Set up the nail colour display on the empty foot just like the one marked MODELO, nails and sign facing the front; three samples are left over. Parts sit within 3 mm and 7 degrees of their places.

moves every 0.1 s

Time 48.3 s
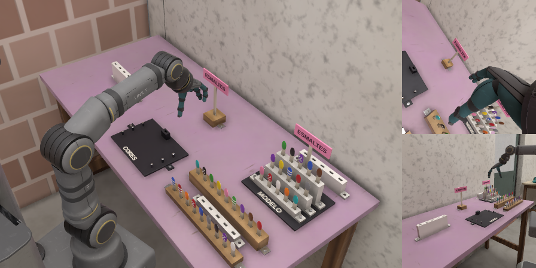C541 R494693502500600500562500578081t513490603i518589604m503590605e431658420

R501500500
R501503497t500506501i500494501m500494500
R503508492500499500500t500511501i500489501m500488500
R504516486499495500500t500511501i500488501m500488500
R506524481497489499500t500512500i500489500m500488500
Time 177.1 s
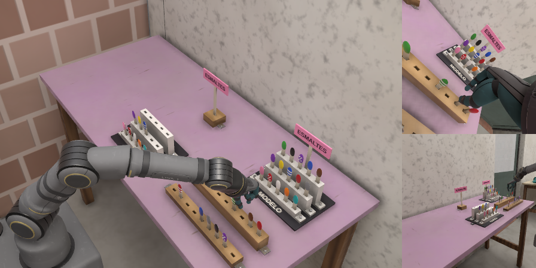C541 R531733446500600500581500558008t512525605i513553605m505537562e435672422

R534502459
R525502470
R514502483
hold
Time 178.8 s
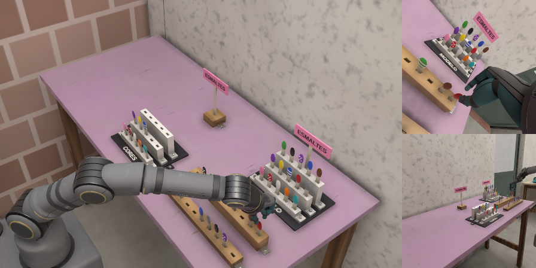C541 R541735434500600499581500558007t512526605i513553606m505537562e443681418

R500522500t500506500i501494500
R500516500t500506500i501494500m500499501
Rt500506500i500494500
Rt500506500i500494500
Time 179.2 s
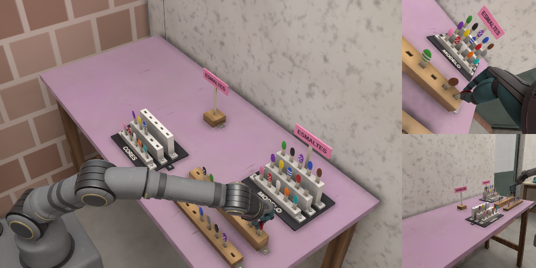C541 R541741434500600500581500559000t512532605i513547606m505536562e444682417

R500499500t501504498i501495498m500500499
R500492500t501507497i501492497m500500497
R498483501
R487472504t501510497i502491497m500500497
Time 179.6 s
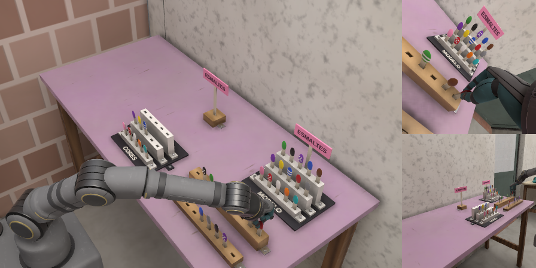C541 R541739434500600500581500559000t513533605i514546606m506536560e444681418

R474466507m500500497
R457467514501500500500
R445471520
R438477527m500500497
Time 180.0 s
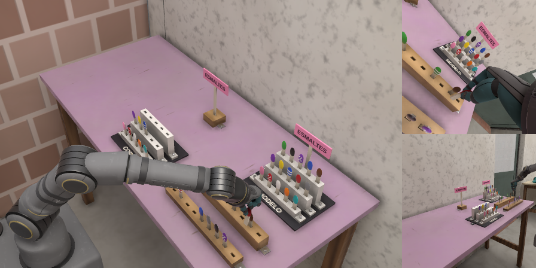C541 R530729438501600500581499559000t513533605i515546606m506536557e432671419

R436481532
R437485536500501500500
R438488540
R440491544501501500500
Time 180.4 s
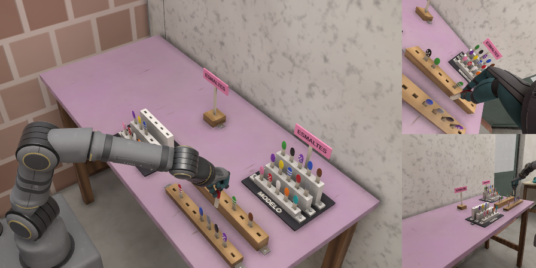C541 R509723449502600500581498558000t512534605i515546606m506536555e413660426

R441493547501501500500
R444495551
R446497552501502500500
R450499555
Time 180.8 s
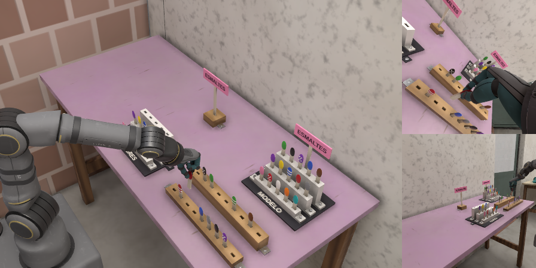C541 R491721465503600501582497557000t512534605i515546606m506536555e395658433

R453501556501502500500e460504516
R456503559501501500500e466506515
R458505561501501499500
R461506563
